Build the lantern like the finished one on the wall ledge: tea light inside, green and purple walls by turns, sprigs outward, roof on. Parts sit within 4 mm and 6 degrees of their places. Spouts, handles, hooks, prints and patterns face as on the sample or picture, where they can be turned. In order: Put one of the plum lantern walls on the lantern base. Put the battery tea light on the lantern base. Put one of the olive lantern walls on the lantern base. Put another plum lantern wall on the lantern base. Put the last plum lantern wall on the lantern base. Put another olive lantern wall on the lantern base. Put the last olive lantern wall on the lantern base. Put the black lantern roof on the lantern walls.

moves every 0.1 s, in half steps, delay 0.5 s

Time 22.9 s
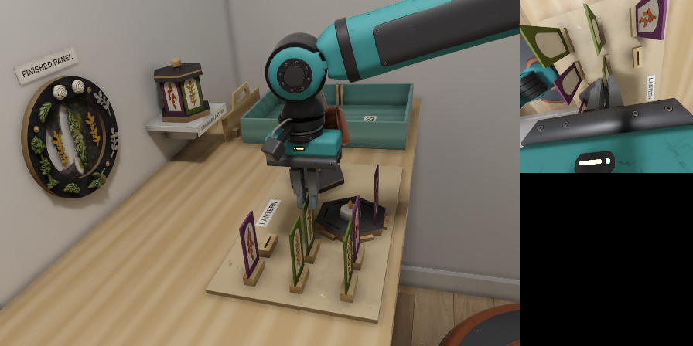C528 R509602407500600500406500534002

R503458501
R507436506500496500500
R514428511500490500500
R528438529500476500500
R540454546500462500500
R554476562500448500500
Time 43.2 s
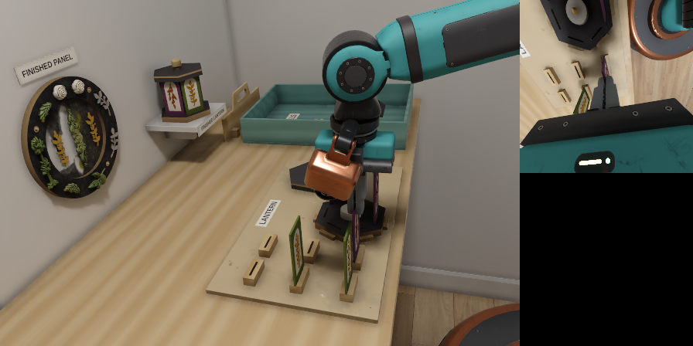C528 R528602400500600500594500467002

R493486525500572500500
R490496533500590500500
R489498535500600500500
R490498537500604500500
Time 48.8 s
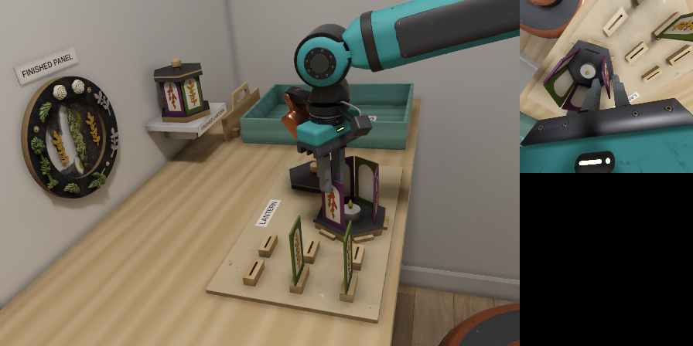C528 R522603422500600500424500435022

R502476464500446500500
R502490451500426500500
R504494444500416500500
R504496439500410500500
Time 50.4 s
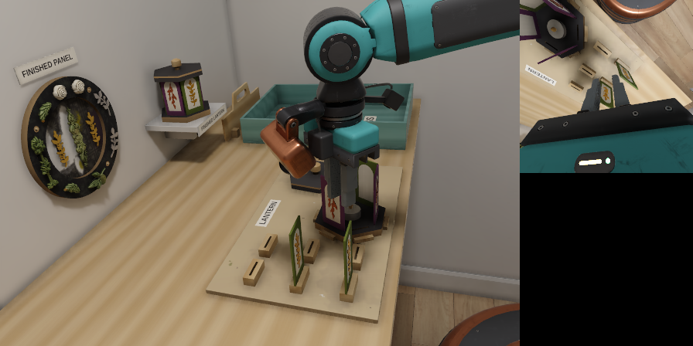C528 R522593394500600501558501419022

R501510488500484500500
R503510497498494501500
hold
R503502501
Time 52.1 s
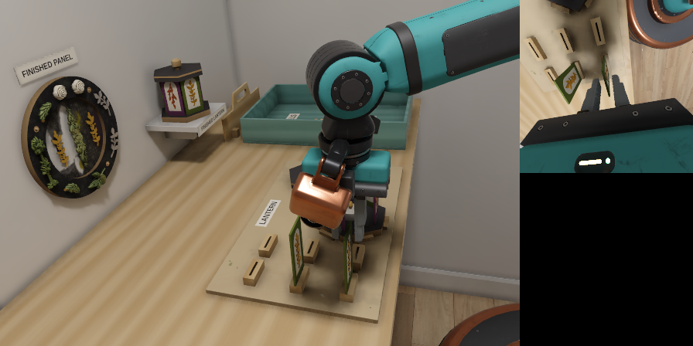C528 R522602382500600500594500466022

hold
R502498499
hold
hold
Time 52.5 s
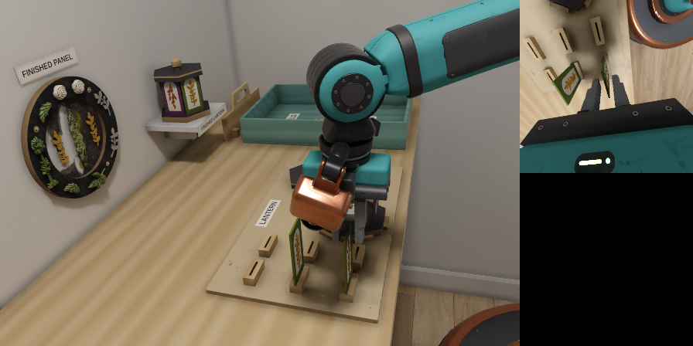C528 R522602382500600500594500466010

R502480499
R503460501
R506450508500508500500
R511458519500518500500
R516474537500536500500
R522486554500552500500
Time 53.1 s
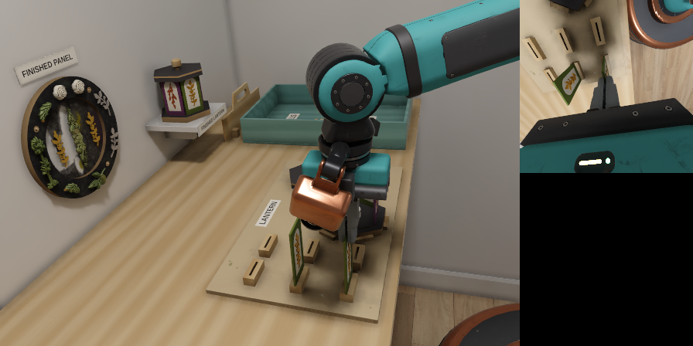C528 R522602382500600500594500466002

R529496570500568500500
R532498578502576499500
R534498581502580499500
R534498581502580499500
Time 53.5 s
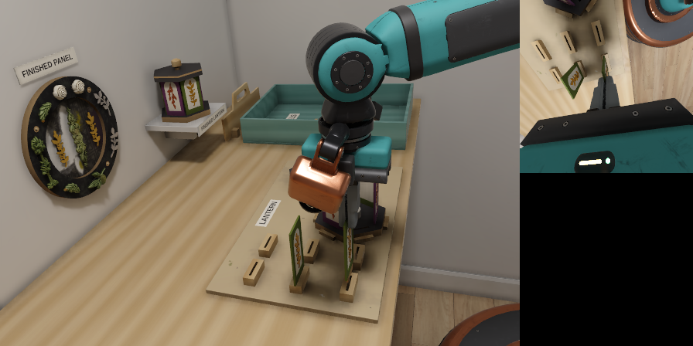C528 R523596384500600500593500462002

R532500582503578501500
R529504579503572501500
R519510573502554499500
R510516561502532499500
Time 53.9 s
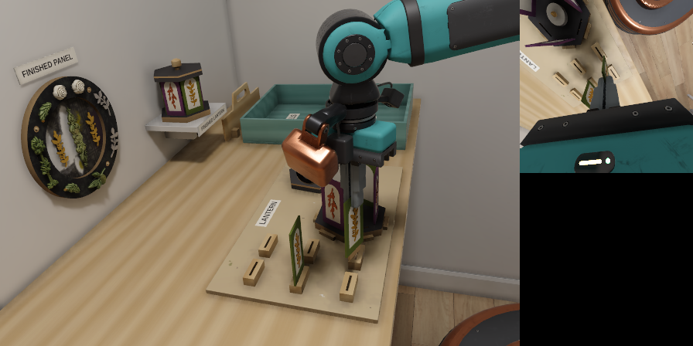C528 R527594394500600499572499431002

R502518543502514499500
R499518522
R501512506
R503506501
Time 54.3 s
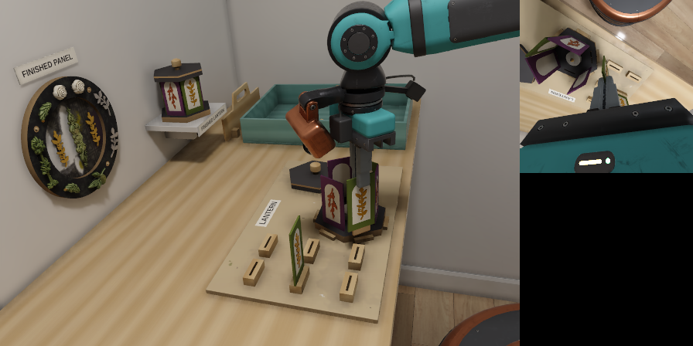C528 R533595410500600499528499404002

hold
hold
hold
R501502502
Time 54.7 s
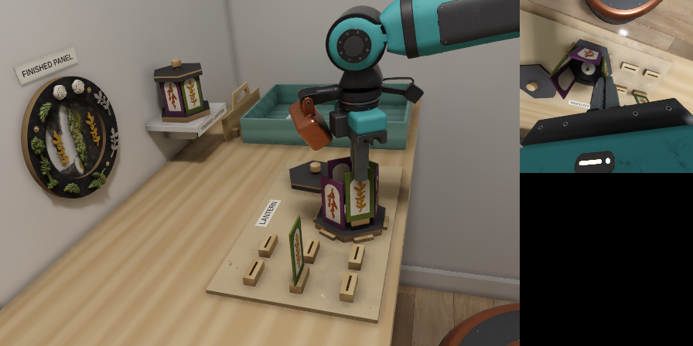C528 R533598417500600500518500402002

R502504504
R502506504
R503506501
R502508499
R502512499
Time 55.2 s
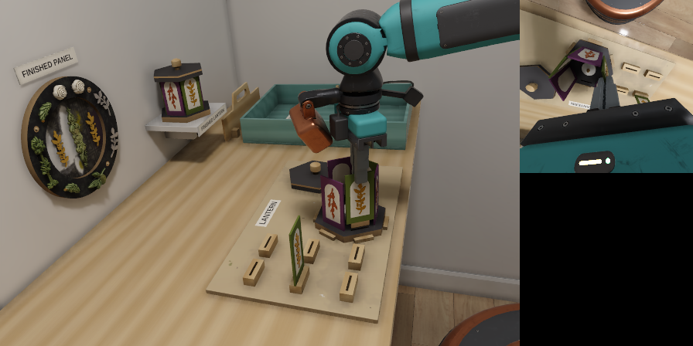C528 R533599418500600500518500402002

R502516499
R502518499
R502518499
R502518499
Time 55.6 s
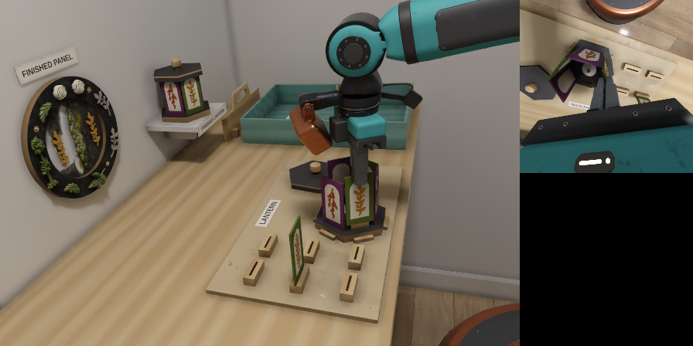C528 R533600418500600500518500402002

hold
hold
R503508501
R503502501
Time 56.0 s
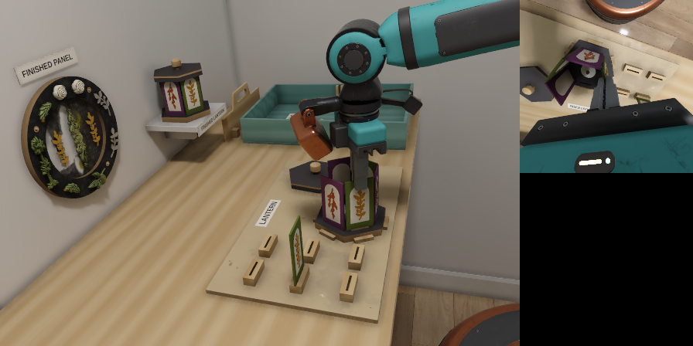C528 R533602418500600500518500402002

R503498501
R502496499
R502494499
hold
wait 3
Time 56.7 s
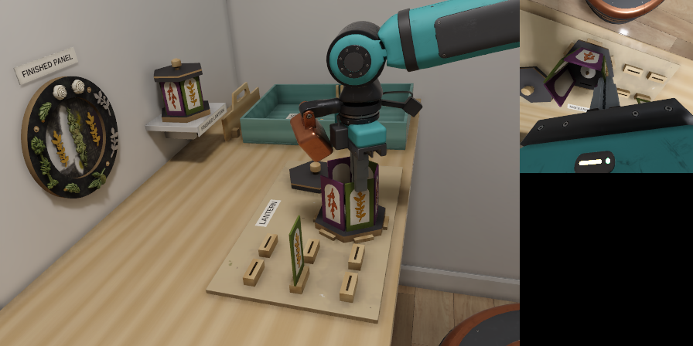C528 R533603418500600500518500402002

R503498501
R503502501
hold
R502502499500500500520
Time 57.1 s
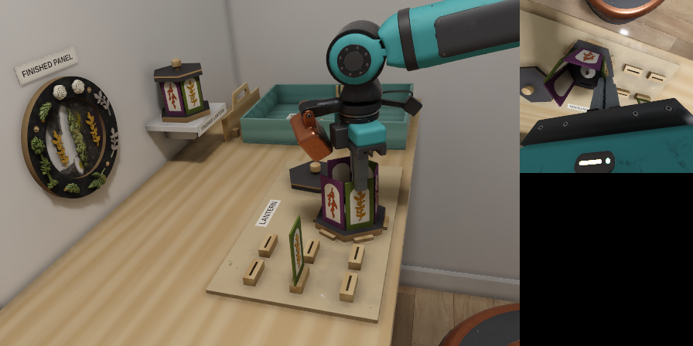C528 R533602418500600500518500402002

hold
hold
hold
hold
hold
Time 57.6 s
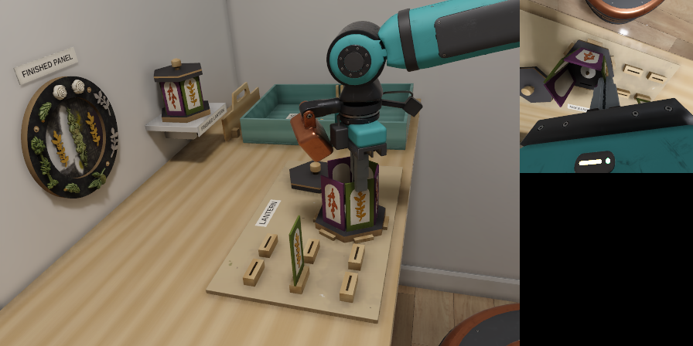C528 R533603418500600500518500402010

R500482500
R500466500
R496450495500494500500
R489448485500486500500
R471462469500470500500
R454478455500454500500
R439492442500438500500
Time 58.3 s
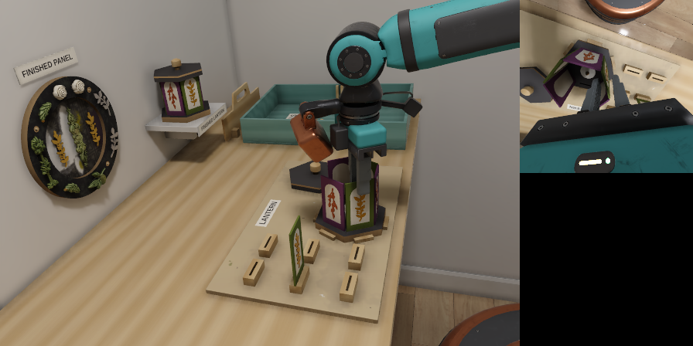C528 R533603418500600500518500402022

R433496433500430500500
R431498428500428500500
R429498429498428501500
R430498430498428501500
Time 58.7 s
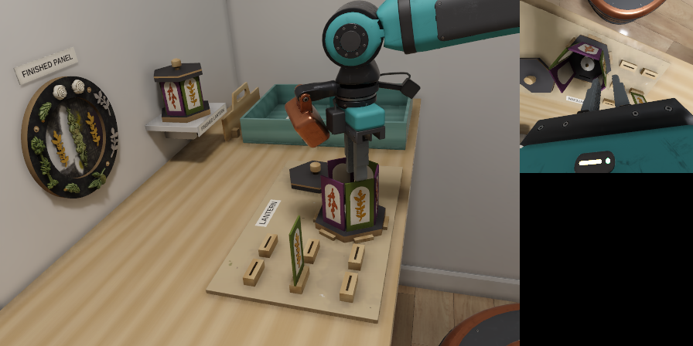C528 R531594416500600500526500403022

R431498434498430501500
R444500442498440501500
R455504452498454501500
R474508470498470501500
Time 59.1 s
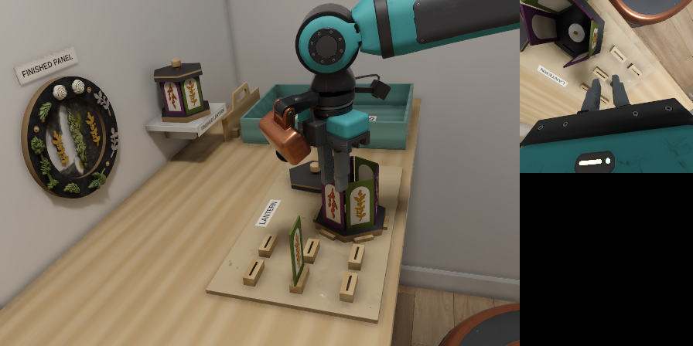C528 R518593403500600501566500424022

R486512484500484500500
R496510495
hold
hold
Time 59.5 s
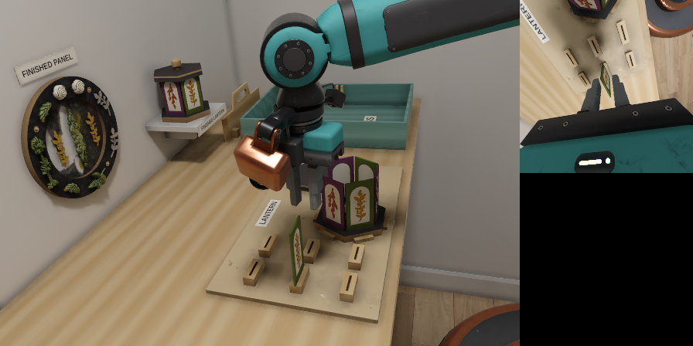C528 R507593393500600501589500453022

hold
R503510501
R503520501
R502528499
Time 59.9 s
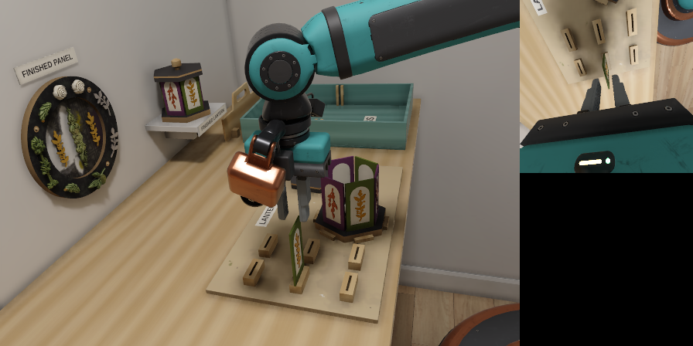C528 R503596389500600500594500466022

R502528499
R502522499
R503514501
hold
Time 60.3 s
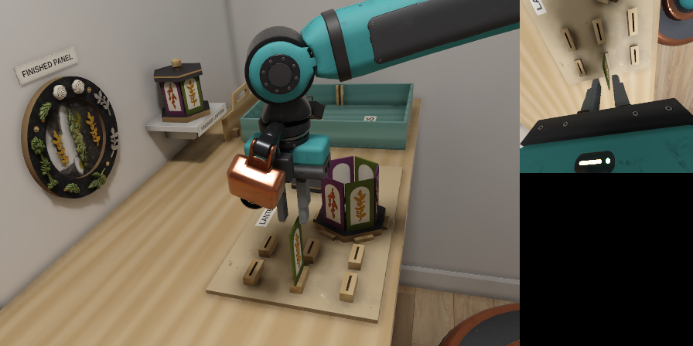C528 R503598389500600500594500466022

hold
hold
R500498500500500500478
hold
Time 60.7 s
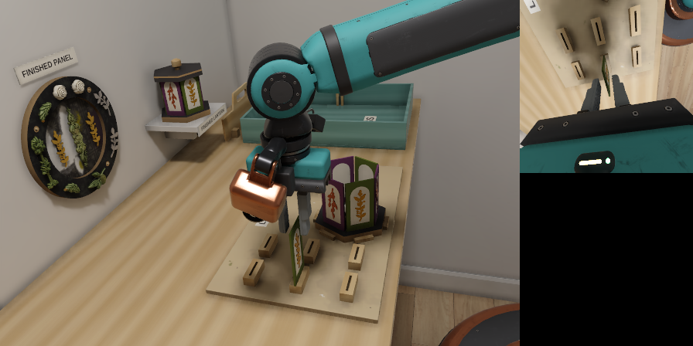C528 R503602389500600500594500466022

hold
hold
hold
hold
R502480499
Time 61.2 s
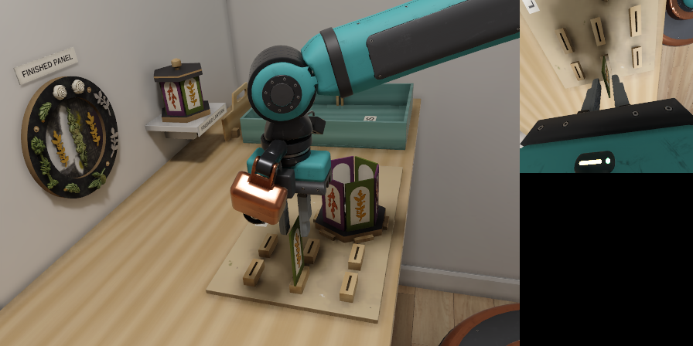C528 R503602389500600500594500466003

R503462501
R504450505498510501500
R506456513498522501500
R508472523500546500500
R511486535500566500500
R513494544502586499500
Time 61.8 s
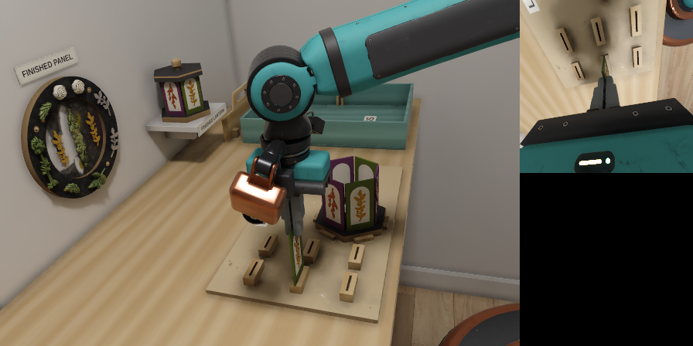C528 R503602389500600500594500466002

R514496551501594502500
R514498551503600501500
R514498551501600502500
R514498551500600500500
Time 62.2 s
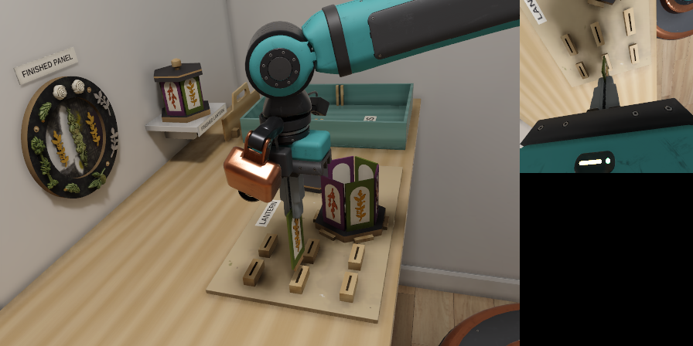C528 R504595391500600499589500455002

R515498553500600500500
R515498553502600499500
R515500553502600499500
R514498551502600499500
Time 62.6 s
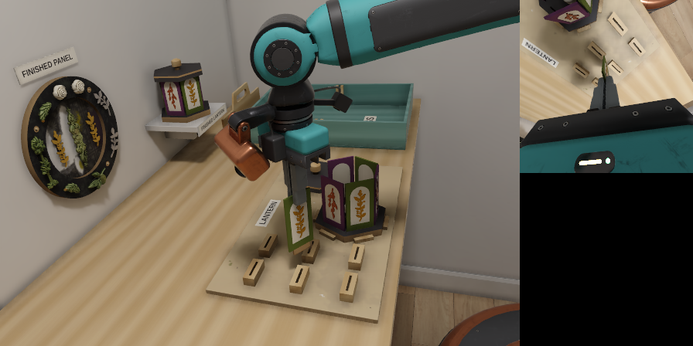C528 R506594400500600500545500411002

R514498551500600500500
R514498551500600500500
R514498551500600500500
R514498551502600499500
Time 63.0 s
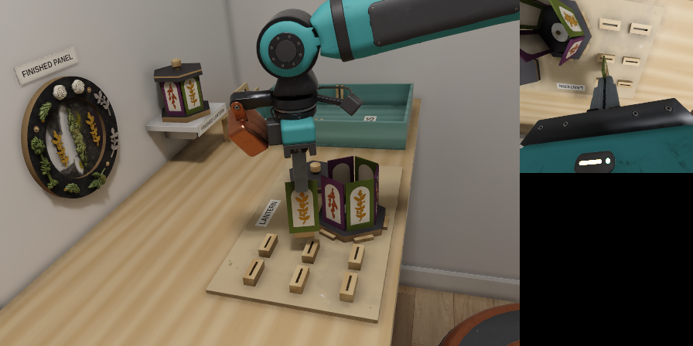C528 R508594410500600500485500401002

R514498551502600499500
R516498550502600499500
R516498550500598500500
R517500547500592500500
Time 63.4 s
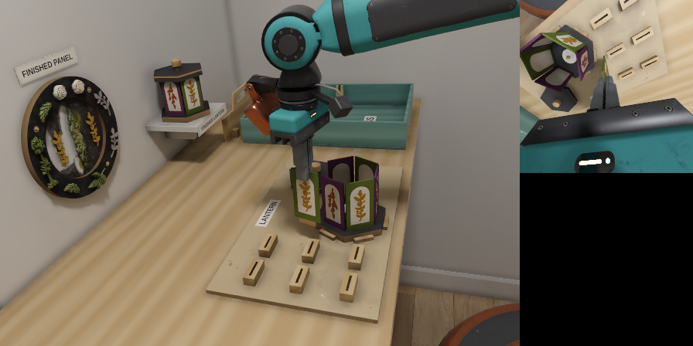C528 R510594418500600499436499423002

R519502542500584500500
R527508525502562499500
R535514509502538499500
R531518497
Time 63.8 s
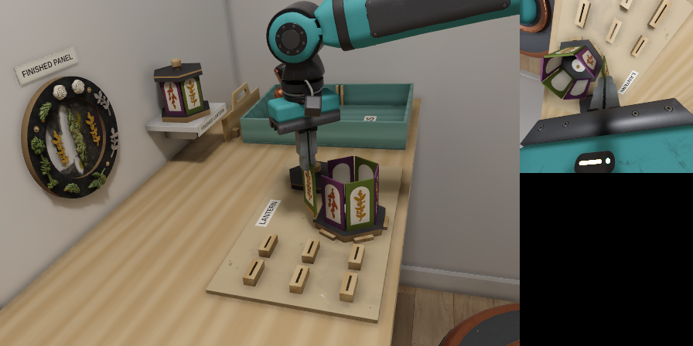C528 R513594428500600500402500482002

R520516496500506500500
R507512497
hold
R502502499
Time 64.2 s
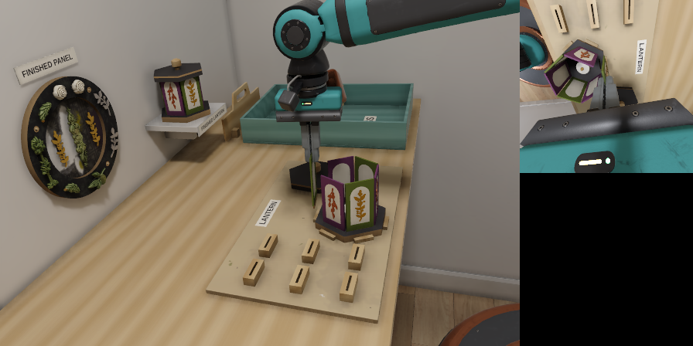C528 R515595434499600500404500527002

hold
hold
hold
R503500497
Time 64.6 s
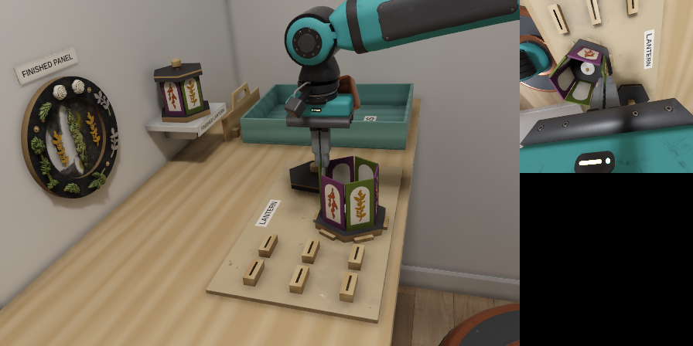C528 R519598434500600500406500534002

R505502496
R505504496
R505504498
R504508498
R502512499
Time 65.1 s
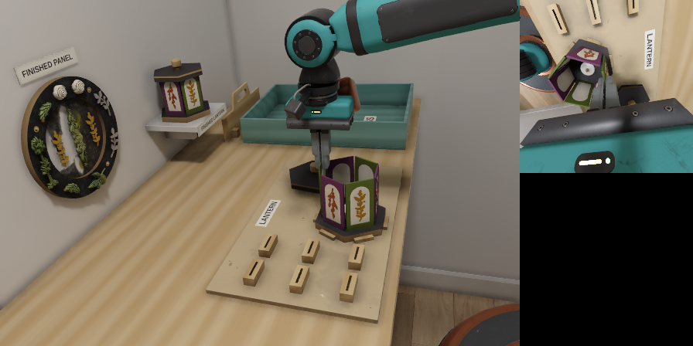C528 R519599434500600500406500534002

R502516499
R502518499
R503518501
R503518501
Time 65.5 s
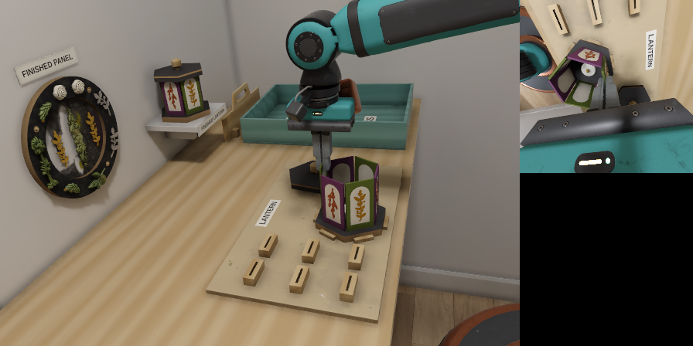C528 R520600434500600500406500534002

hold
R502512499
hold
hold
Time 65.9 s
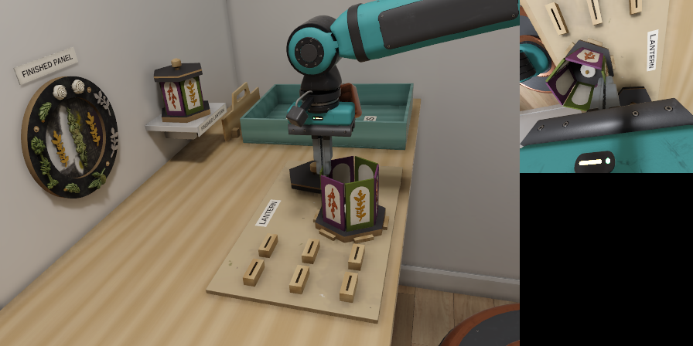C528 R520602434500600500406500534002

R502506499
R502502499
R502498499
R502494499
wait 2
R502494499
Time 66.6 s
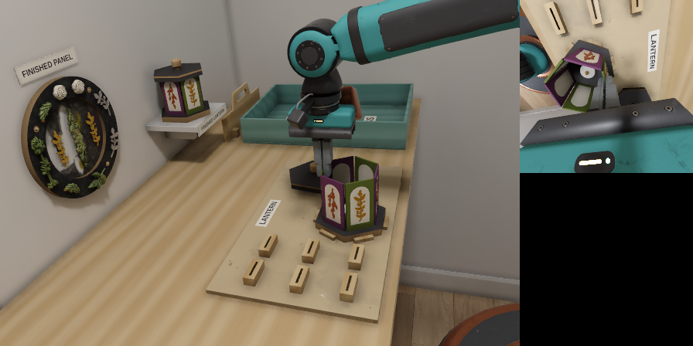C528 R520603434500600500406500534002

hold
hold
hold
R502500499
R502502499
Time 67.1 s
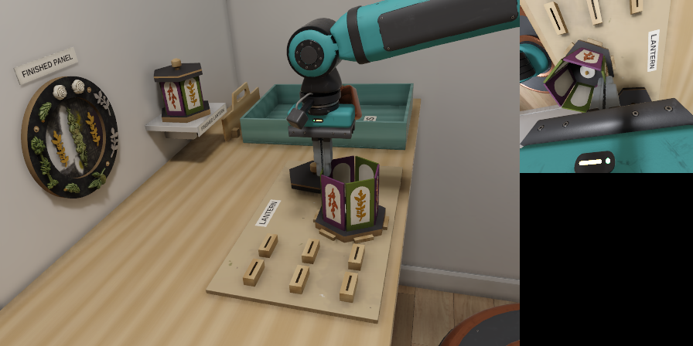C528 R520602434500600500406500533002

hold
R502500499500500500520
hold
hold
hold
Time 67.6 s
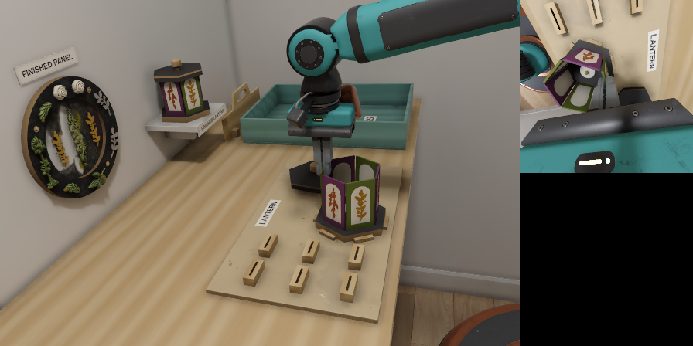C528 R520602434500600500406500534002

hold
hold
R502484499
R503468501500498500500
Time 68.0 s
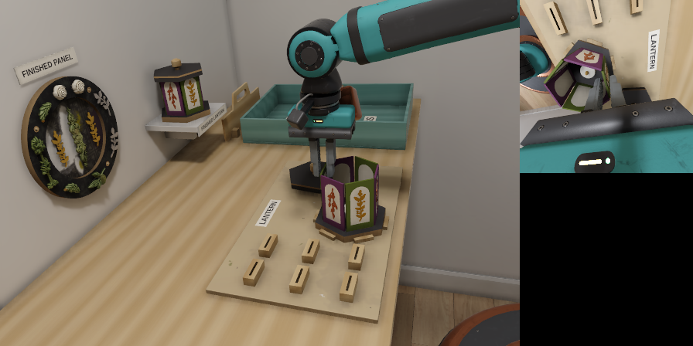C528 R520603434500600500406500534022

R502452505501494502500
R504450514502484504500
R504466529503468507500
R506484543507448510500
R508502558509432511500
R510506568513422514522
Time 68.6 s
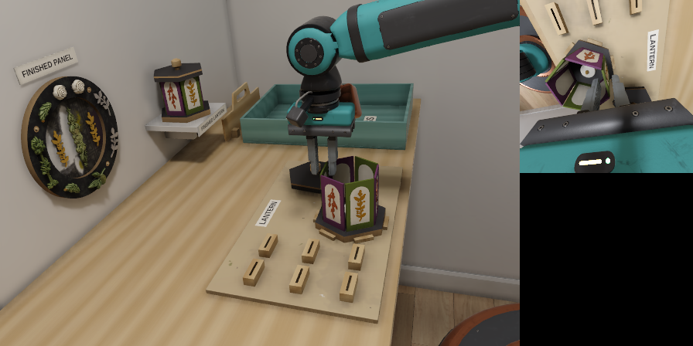C528 R520601434500600500406500533022

R510508572515420515500
R511506574517418514500
R510506572521418513500
R510508572523418512500
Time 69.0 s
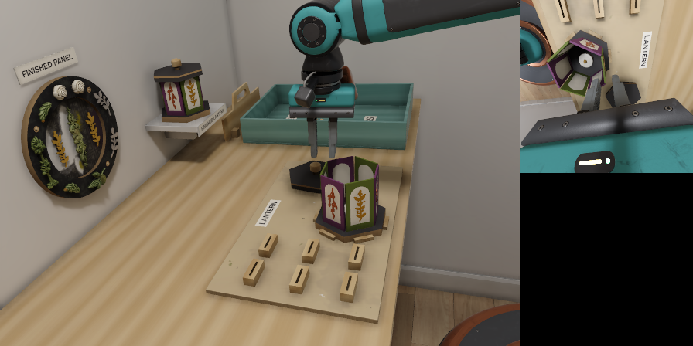C528 R520594438496600501401496517022

R510512572525418511500
R507520571526420510500
R501536567528428509500
R494552562526438508500
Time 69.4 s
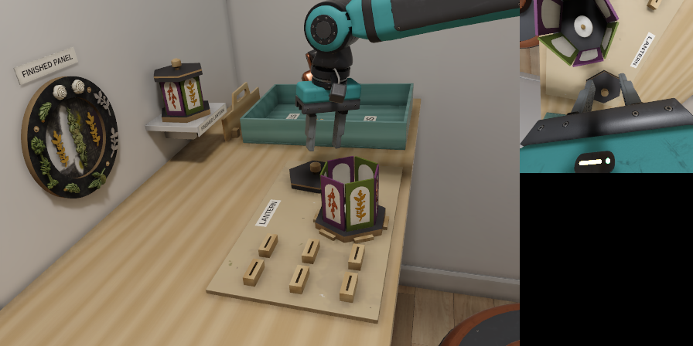C528 R522596450486599505406488468044

R492560547519456504500
R490560531512472503500
R491544515
R493530505503494501500
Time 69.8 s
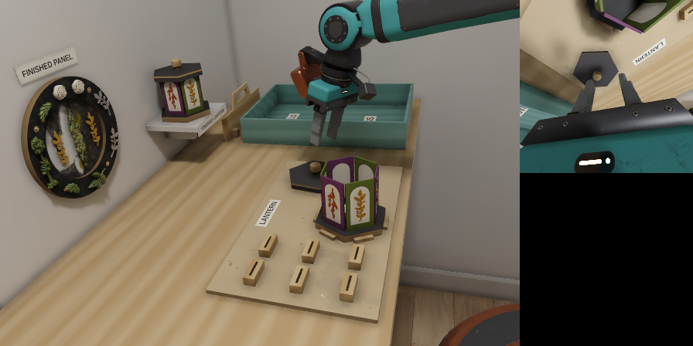C528 R523599465475596510439492421044

R498514501
R500506500
hold
hold
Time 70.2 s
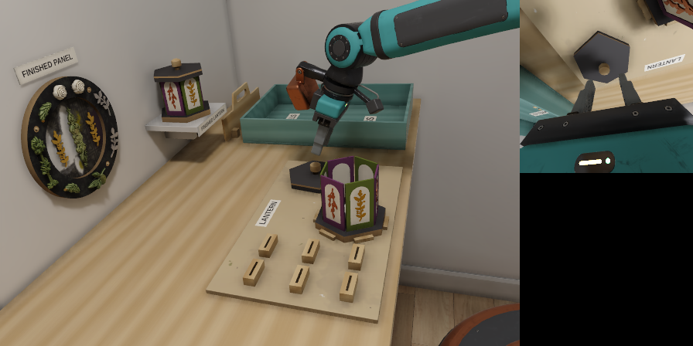C528 R521608473469594512460499408044

R501498497
hold
hold
R500510500
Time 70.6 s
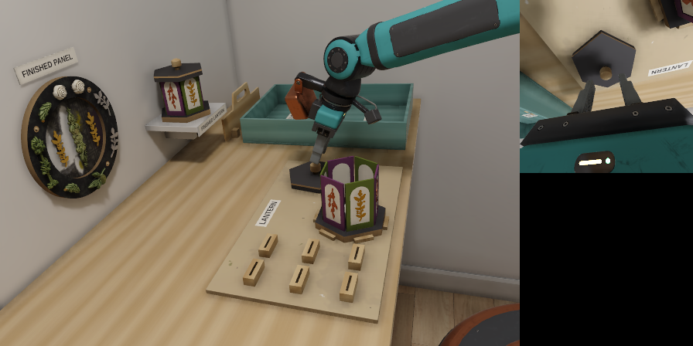C528 R520613474468594513463500407044

R496524502
R492536501
R492538501
R494528501
R496518502
hold
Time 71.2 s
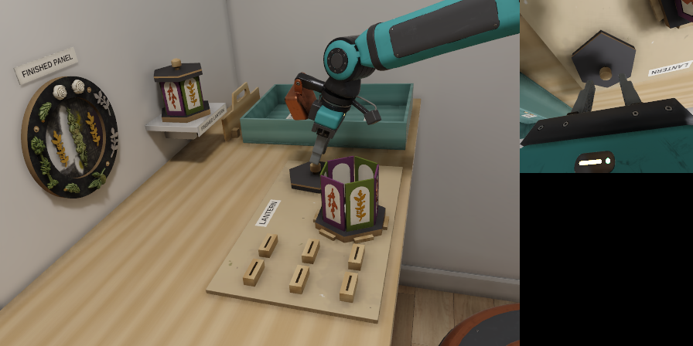C528 R520614474468594513463500407044

hold
hold
R502498499500500500460
R502498499500500500460
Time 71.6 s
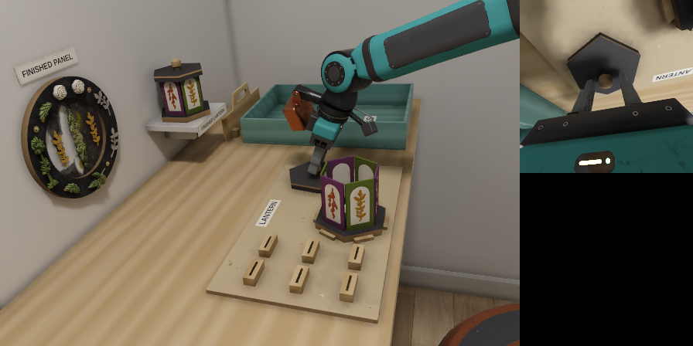C528 R519620474469594513463500407044

R502498499500500500471
hold
hold
hold
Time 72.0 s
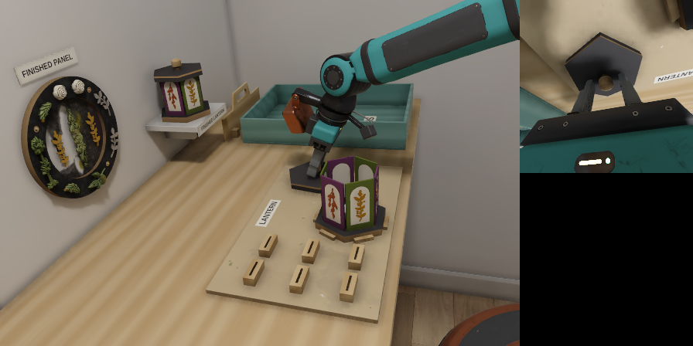C528 R518621474468594513463500407044

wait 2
R503484497
R502466495500502500500
R505436487500504500500
R508412479500508500500
R510392469500510500500
R512384464500512500500
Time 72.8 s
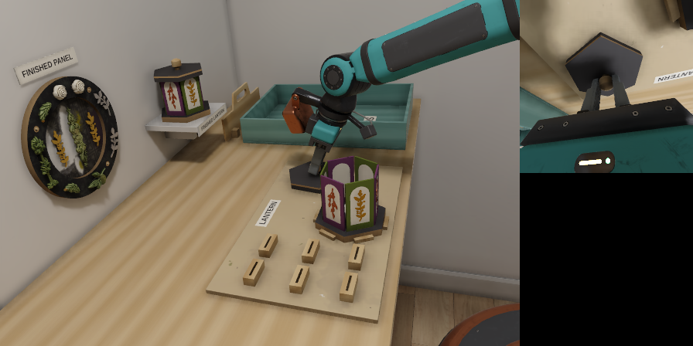C528 R518621474469594513463500407022

R513390455500512500500
R516404443500514500500
R522432422500516500500
R528458405500520500500
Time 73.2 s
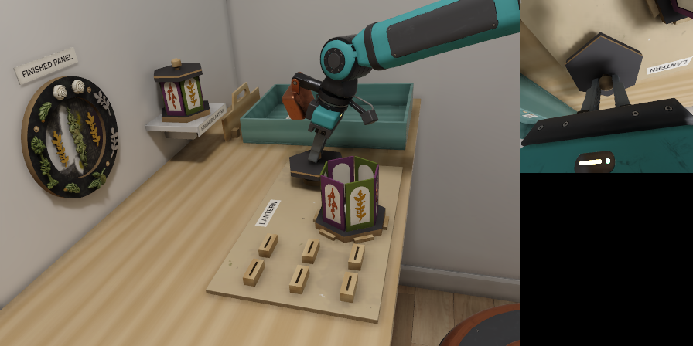C528 R519610472469594513460500408022

R532482390500522500500
R532494385500522500500
R533498387498522501500
R531500397498520501500
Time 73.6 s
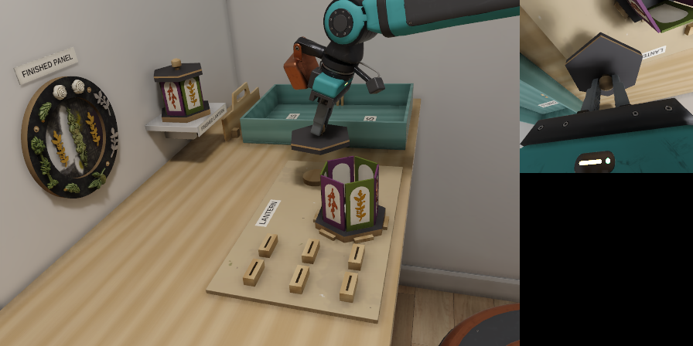C528 R522590462471594517451500413022

R523504420498514501500
R517510444500510500500
R509516472
R505516487
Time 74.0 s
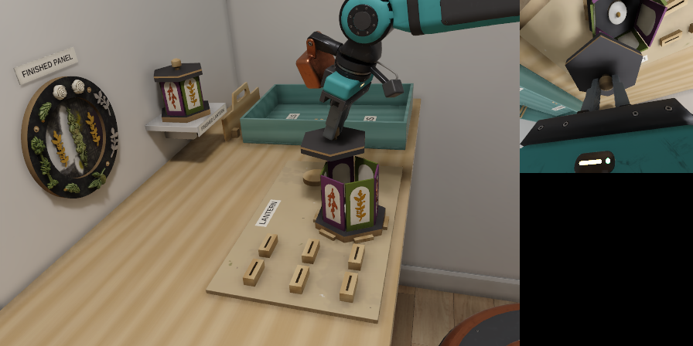C528 R526588445473594521441501419022

R503510497
R502506499
hold
hold
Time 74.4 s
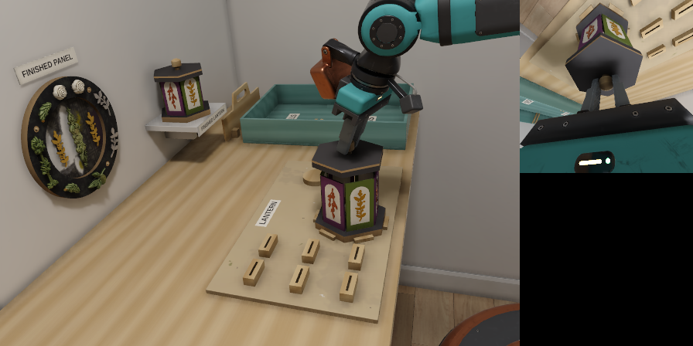C528 R530590430475594523434501425022

hold
R503500501
R503504501
R503508501
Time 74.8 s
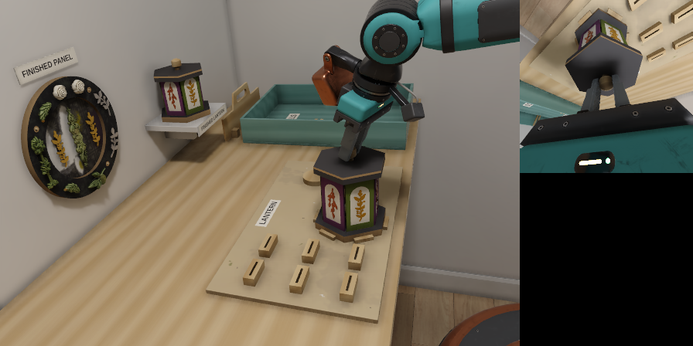C528 R531592430475594523434500425022

R502512499
R502514499
R500514500
hold
R500504500500500500516
